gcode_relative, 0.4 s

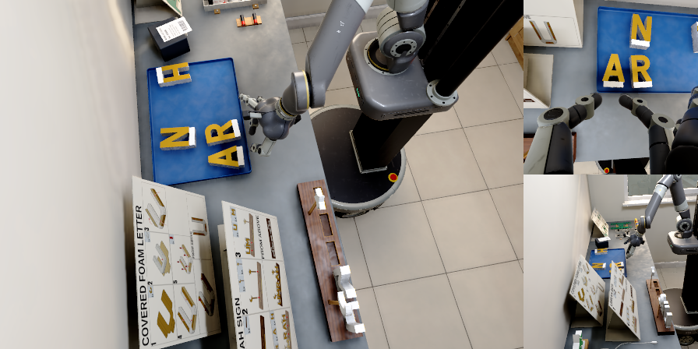R 510 204 197, 45 -7 -89, -3 -100 7, 27, tips 0 -27 175, 30 125 157, 0 24 178, -30 124 158. Base. Camera 562 662 1125, -6 -35 -94, -99 15 0

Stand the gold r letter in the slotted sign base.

G91 G1 X58.8 Y-68.1 Z-39.9 A0.8 B12.3 C2.5 S27.1
